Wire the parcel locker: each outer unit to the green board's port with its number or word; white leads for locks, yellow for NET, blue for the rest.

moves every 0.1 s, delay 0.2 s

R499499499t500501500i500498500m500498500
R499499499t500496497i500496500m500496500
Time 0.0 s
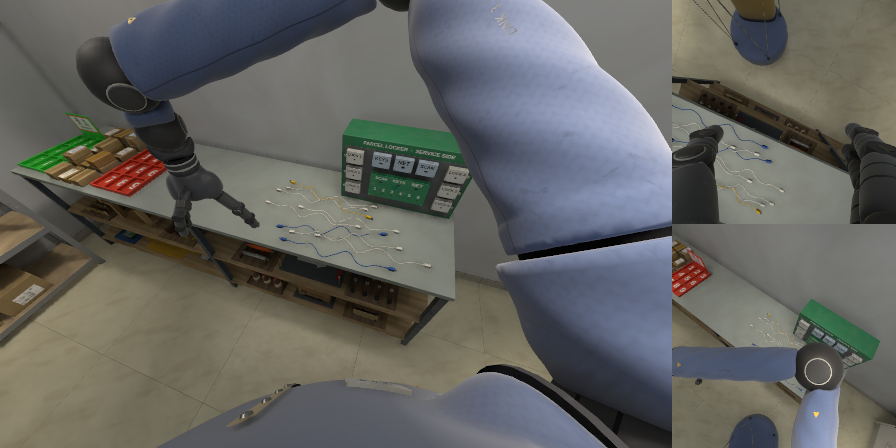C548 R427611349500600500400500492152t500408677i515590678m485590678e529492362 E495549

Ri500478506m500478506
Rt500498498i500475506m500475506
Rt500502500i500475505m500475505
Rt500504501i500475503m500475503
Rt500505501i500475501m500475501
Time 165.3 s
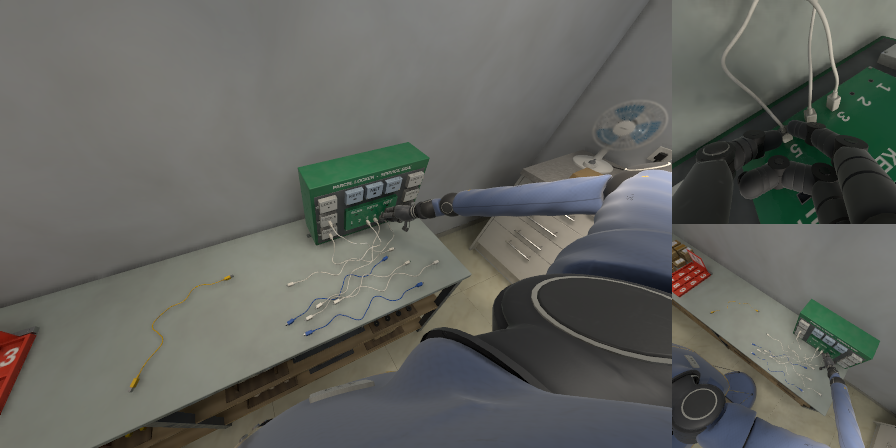C547 R568701449450570551416446492000t500487671i515513676m485475619e665571339 E476547

hold
hold
Rt500488500i500497498
Rt500484500i500508501
Rt500487499i500511502
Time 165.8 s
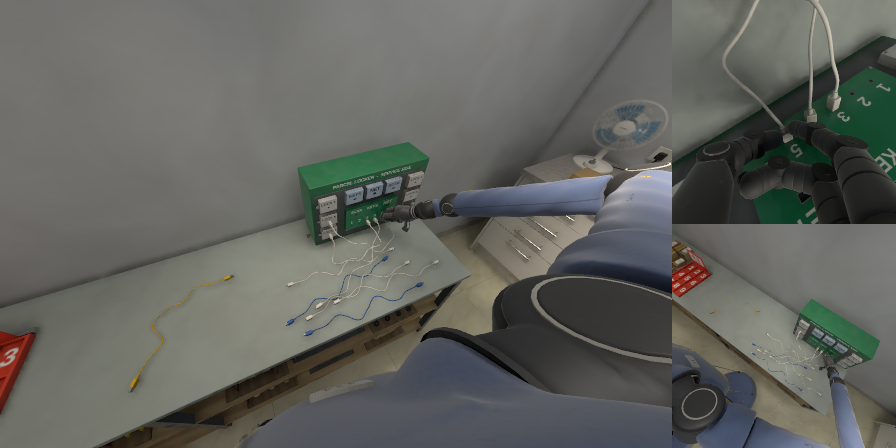C547 R567701449450570551416446492000t500487672i515513676m485475619e665571339 E476547

Rt500487498i500514504
Rt500493499i500503502
Rt500498500i500495501
Rt500502500i500492499
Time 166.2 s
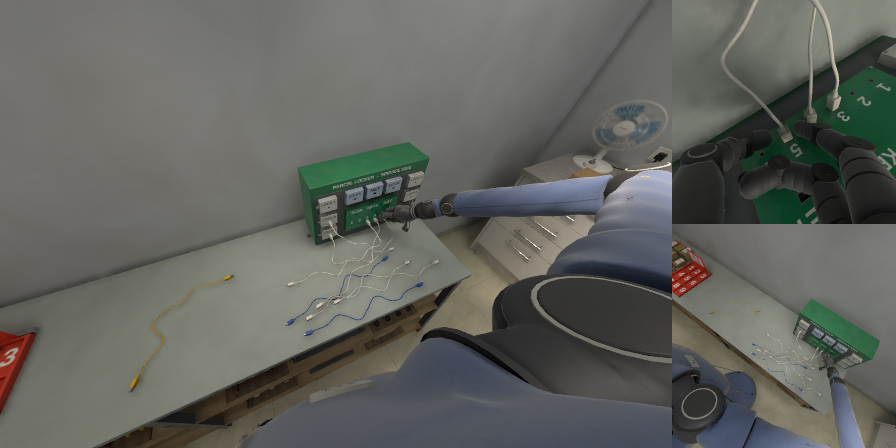C547 R568701449450570552416446492007t500470670i515525678m485475619e666571339 E476547

Rt500503500
Rt500502500
hold
Rt500501500i500499500
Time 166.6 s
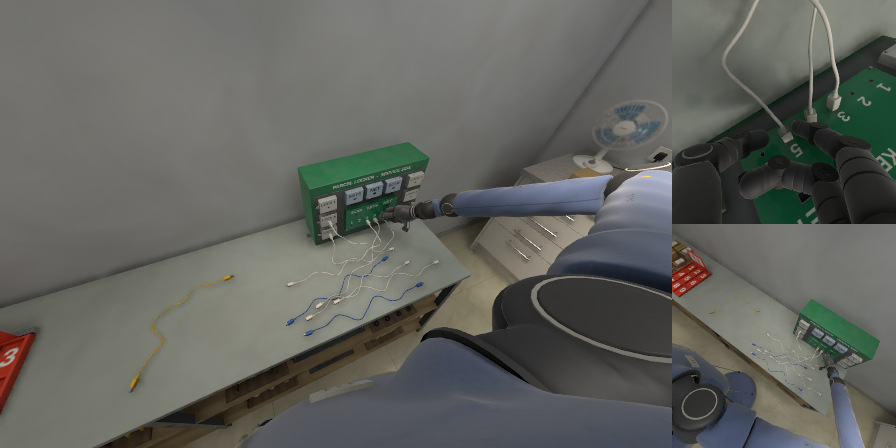C547 R568701449450570552416446492002t500472670i515517678m485475619e666571339 E476547

hold
R500497498
R502493495
R505488491
R510480484
R512472477500499500500
R516465470501497500500
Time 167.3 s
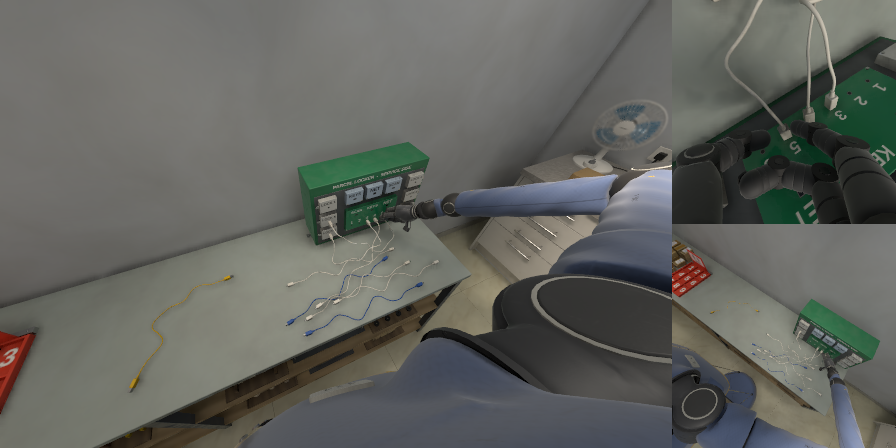C547 R569698446450570552416446492002t500472670i515517678m485475619e669568335 E476547

R515462466501494500500
R509463463501490500500
R499468462501487499500
R487476460502484499500
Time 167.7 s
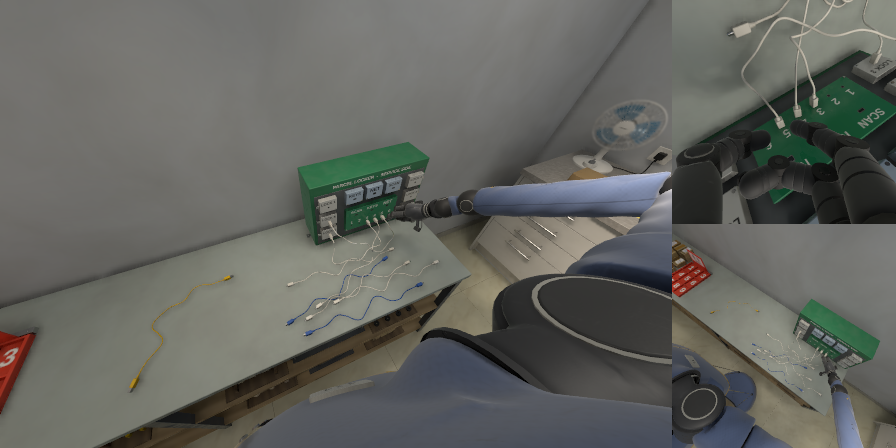C547 R575686436448569551416446488002t500472670i515517678m485475619e676560325 E476547

R476483460502483499500
R466490462502482499500
R459496464502482499500
R455500466502482499500
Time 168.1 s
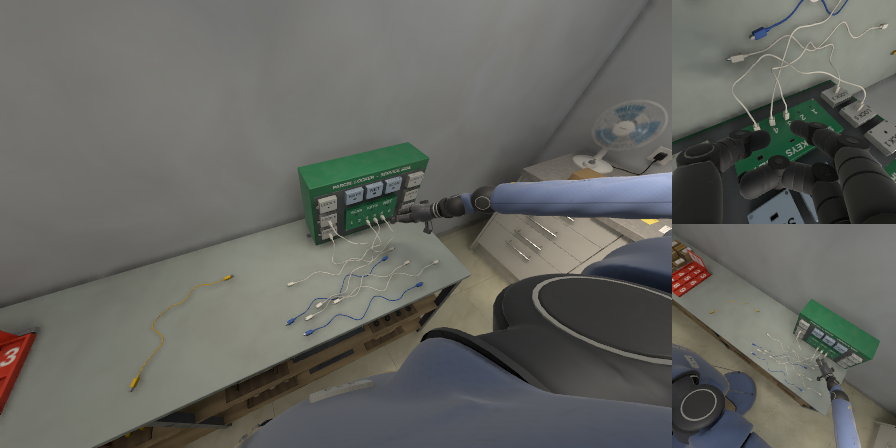C546 R569675418439569539421449467002t500472670i515517678m485475619e681553316 E476547

R454502467502483499500
R454503468502483499500
R454504469502483499500
R453505469502483499500e485514525
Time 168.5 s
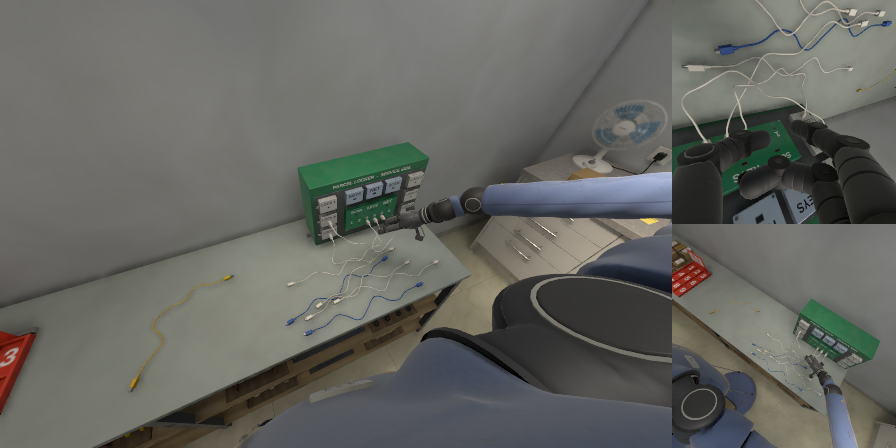C547 R550675404432569526431452447002t500472670i515517678m485475619e678557322 E476547

R452505470502483499500e482513528
R451505471502482499500
R451506471502483499500
R452507470502483499500
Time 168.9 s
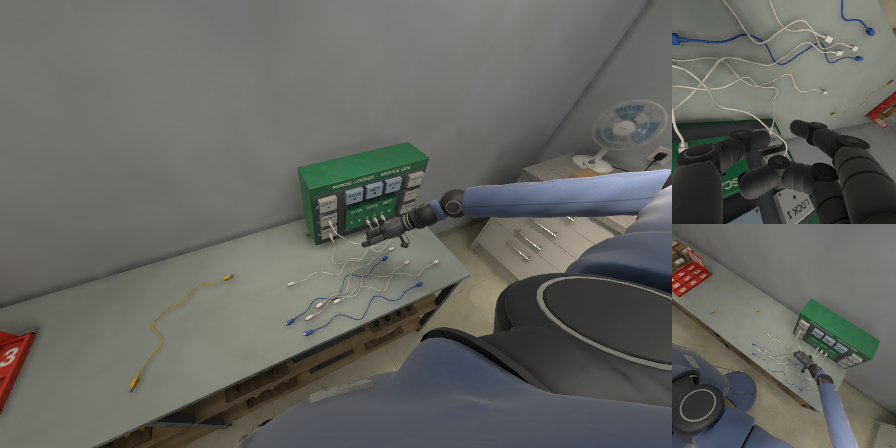C547 R530678391429569511445455430002t500472670i515517678m485475619e671563334 E476547

R452506470502483499500
R452506472502483499500
R452507473502483498500e465518535
R452509474502483498500e462517536
